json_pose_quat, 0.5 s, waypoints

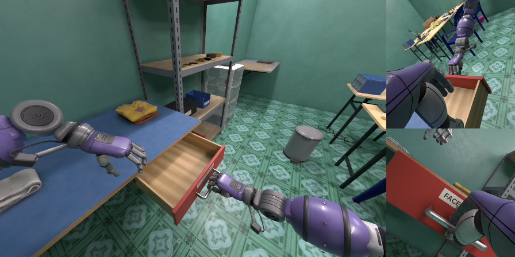R 460 -187 682, 49 37 -79, 63 47 61, 0, tips 14 47 122, 20 55 124, 3 52 124, -13 57 121. L 488 88 877, -1 -11 -99, 11 99 -11, 54, tips 15 -12 124, 22 -81 125, 4 -81 125, -13 -82 122. Base. Head -17 36. Camera 203 -26 1201, 78 -24 -58, -30 -95 0
{"right": {"position": [0.460, -0.187, 0.682], "rotation": [0.143, 0.422, 0.847, 0.290], "gripper": 0.000, "thumb": [0.014, 0.047, 0.122], "index": [0.020, 0.055, 0.124], "middle": [0.003, 0.052, 0.124], "ring": [-0.013, 0.057, 0.121]}, "left": {"position": [0.488, 0.088, 0.877], "rotation": [0.004, -0.054, -0.997, 0.053], "gripper": 0.054, "thumb": [0.015, -0.012, 0.124], "index": [0.022, -0.081, 0.125], "middle": [0.004, -0.081, 0.125], "ring": [-0.013, -0.082, 0.122]}, "base": [0.000, 0.000, 0.000], "head": [-0.301, 0.621]}

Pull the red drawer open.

{"right": {"position": [0.442, -0.200, 0.685], "rotation": [0.145, 0.424, 0.845, 0.292], "thumb": [0.020, 0.076, 0.106], "index": [0.020, 0.031, 0.112], "middle": [0.004, 0.044, 0.120], "ring": [-0.012, 0.048, 0.117]}, "left": {"gripper": 0.053, "index": [0.021, -0.081, 0.125]}}
